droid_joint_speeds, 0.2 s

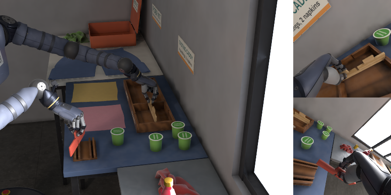R joints 44 50 -51 122 29 -82 58, 527 -201 173, 10 0 -99, 99 0 10, 1, tips 15 36 124, 23 52 125, 5 52 125, -10 43 56, -22 42 51. L joints 61 26 -61 56 30 -59 55, 747 272 90, 7 -1 -100, -93 -36 -6, 1, tips 16 -38 124, 24 -53 126, 7 -54 125, -10 -43 56, -22 -42 51. Torso joints 721. Base. Camera 990 -1451 960, -13 89 -44, 99 15 -1

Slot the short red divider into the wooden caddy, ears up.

[0.00, 0.00, 0.00, 0.00, 0.00, 0.00, 0.00, 1.00, 0.000, 0.000, 0.000, 0.000, 0.000, 0.000, 0.000, 0.000, 0.000, 0.000, 0.000, 0.000, 0.000, 0.000, 0.000, 0.00, -0.01, 0.00, -0.02, -0.01, 0.01, 0.00, 1.00, 0.000, 0.000, 0.000, 0.000, 0.000, 0.000, 0.000, 0.000, 0.000, 0.000, 0.000, 0.000, 0.000, 0.000, 0.000, 0.000, 0.000, 0.000, 0.00]
